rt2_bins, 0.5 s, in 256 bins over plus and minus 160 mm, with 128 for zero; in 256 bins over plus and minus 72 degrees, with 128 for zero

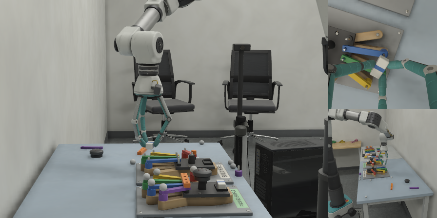R 451 -372 106, 1 0 -100, 67 -74 0, 23, tips 0 -20 199, 14 9 198, -14 8 199. Base. Camera 1352 867 458, -60 -78 -16, -79 61 0

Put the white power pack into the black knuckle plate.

0 51 181 127 127 128 144 244 128 128 128 128 128 128 128 128 128 128 128 128
